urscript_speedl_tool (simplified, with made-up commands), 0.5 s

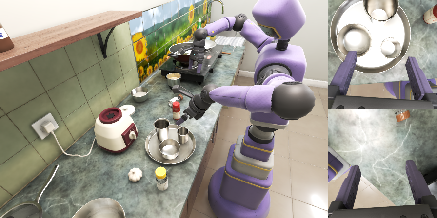R 138 431 892, -16 98 -12, -50 2 87, 62. L 48 466 534, -46 82 34, 58 -1 81, 68. Camera 654, -4 62 79, 100 7 0

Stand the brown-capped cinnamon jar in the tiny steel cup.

right: speedl(in_tool([0.017, 0.031, 0.094, 0.10, 0.17, 1.74]), a=5)
right: rq_move(23)
left: speedl(in_tool([-0.029, -0.141, 0.008, 0.40, 0.11, -0.56]), a=5)
left: rq_move(1)
